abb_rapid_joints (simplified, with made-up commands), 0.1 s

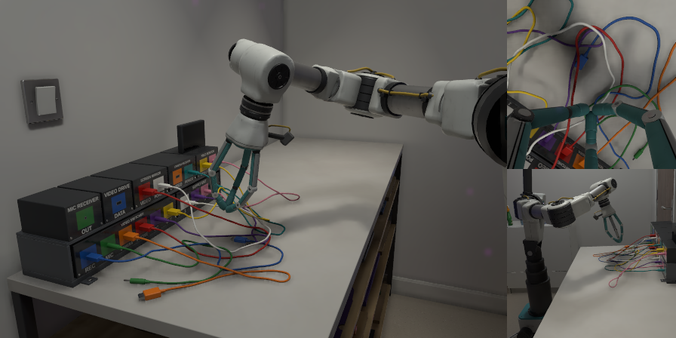R joints 96 52 -74 113 -103 96 142, 560 -178 106, 33 -4 -94, -10 99 -7, 2, tips 0 -10 199, 7 4 200, -4 1 200. Torso joints 247. Base. Camera 199 549 393, 37 -89 -25, -93 -38 -1
MoveAbsJ [96.2,51.9,-74.3,113.0,-103.5,96.0,142.2], v10, fine, tool0;
g_MoveTo 1.6;
Set_thumb [0.0,-9.9,199.4];
Set_index [6.8,3.9,199.9];
Set_middle [-3.6,1.5,199.6];
Set_torso [246.8];
Set_base [0.0,0.0,0.0];

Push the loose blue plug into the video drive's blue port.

MoveAbsJ [92.7,55.0,-75.4,115.0,-105.9,93.0,141.4], v300, fine, tool0;
g_MoveTo 0.0;
Set_thumb [0.0,-4.9,199.4];
Set_index [2.3,1.2,199.7];
Set_middle [-2.6,1.4,199.1];
Set_base [-0.1,0.1,0.0];
